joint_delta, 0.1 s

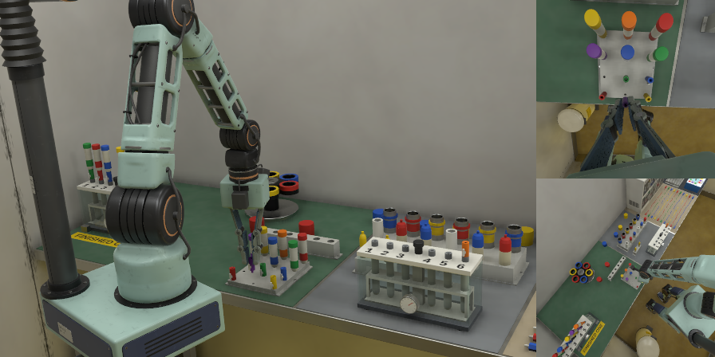R joints -30 18 -10 132 6 31 -19, 356 125 949, 0 0 -100, 56 -83 0, 11. Torso joints 408. Base. Camera -589 -1055 1640, 62 72 -32, 74 -67 -7

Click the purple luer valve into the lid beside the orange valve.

R504440487481478580504489 B500500500
